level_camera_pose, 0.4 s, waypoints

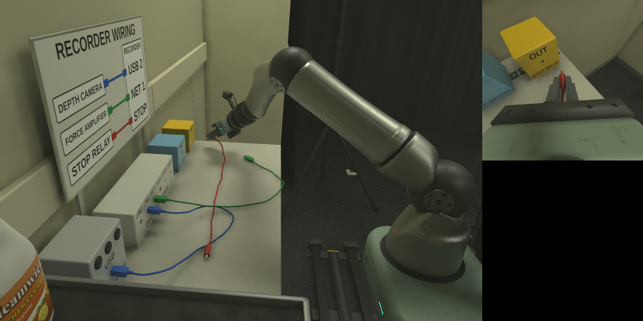R -95 484 1203, -64 61 47, 60 0 80, 11. Base. Camera 537, 1 44 90, 100 -2 0
R476621551436561547560500580011 B500500500

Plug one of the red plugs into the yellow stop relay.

R475621549429564529537500593000
